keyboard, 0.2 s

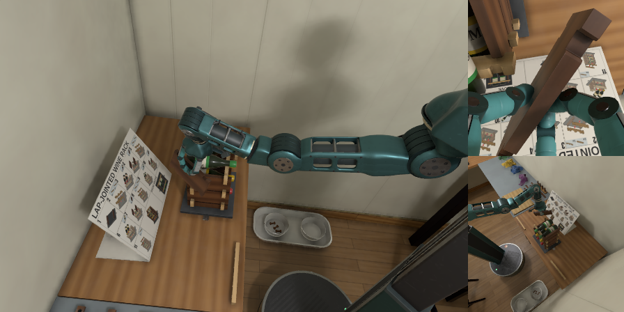R -82 726 643, -27 96 -7, -61 -22 -76, 5, tips 0 -21 152, 5 3 148, -5 3 151. Base. Camera 1026, 7 71 70, 100 -10 0

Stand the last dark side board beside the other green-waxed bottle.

> d17 r11 w12 i3 q11 l4 z29
